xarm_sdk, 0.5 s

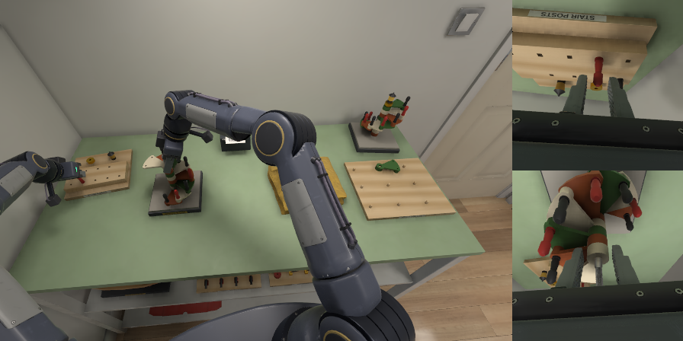R 618 106 159, 4 40 -92, -100 10 0, 36. L 728 423 79, 59 -2 -81, 4 100 0, 26. Base. Head -15 49. Camera 50 -19 728, 63 -17 -76, -27 -96 0
right.set_servo_cartesian([618.3, 105.7, 158.5, 179.8, 23.7, -95.7])
right.set_gripper_position(279)
left.set_servo_cartesian([727.8, 423.5, 78.7, 179.8, 35.9, 177.5])
left.set_gripper_position(204)
base.move(0.0, 0.0, 0.0)
head.move(-15.4, 49.2)

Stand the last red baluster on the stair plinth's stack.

right.set_servo_cartesian([618.2, 105.5, 158.7, 179.9, 23.8, -95.7])
left.set_servo_cartesian([727.6, 423.7, 73.3, 179.9, 35.9, 177.5])
left.set_gripper_position(57)
base.move(0.1, 0.0, 0.0)
